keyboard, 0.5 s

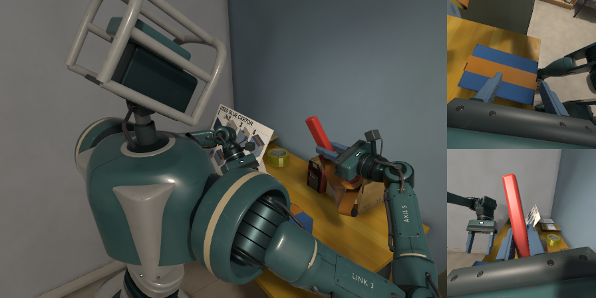R 256 408 745, -58 0 81, 79 -24 56, 22. L 50 563 752, 36 73 -58, -85 0 -53, 71. Base. Camera 756, -3 46 88, 100 7 0

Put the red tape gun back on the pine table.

R> d2 f63 w58 k27 e5 l11 x22
